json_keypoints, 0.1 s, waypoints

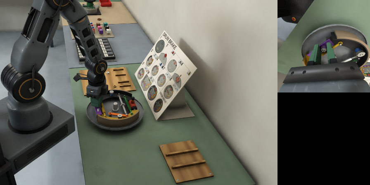R 348 -67 70, 0 0 -100, 94 34 0, 20. Base. Camera -394 -749 807, 70 44 -56, 57 -82 7
{"arm": {"points": [347.5, -67.5, 189.5, 328.7, -74.2, 69.5, 366.4, -60.7, 69.6]}, "base": [0.0, 0.0, 0.000]}

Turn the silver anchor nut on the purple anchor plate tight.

{"arm": {"points": [347.2, -68.2, 189.8, 338.6, -73.2, 69.8, 355.9, -63.1, 69.8]}}
